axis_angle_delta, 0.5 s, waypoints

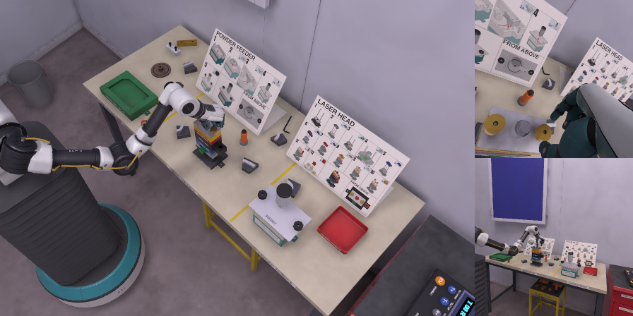R 614 -398 248, 0 1 -100, 95 -31 0, 20, tips 14 22 125, 15 72 126, 6 43 74, -10 40 66, -21 39 59. Base. Camera 11 -1171 1503, 38 40 -84, 73 -69 0

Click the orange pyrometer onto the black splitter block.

position: 0.3 8.5 5.9; rotation: 0.83 -0.20 0.51 17.0; thumb: 0.0 0.0 0.0; index: 0.0 0.0 0.0; middle: 0.0 0.0 0.0; little: 0.0 0.0 0.0
base: 0.0 0.0 0.0
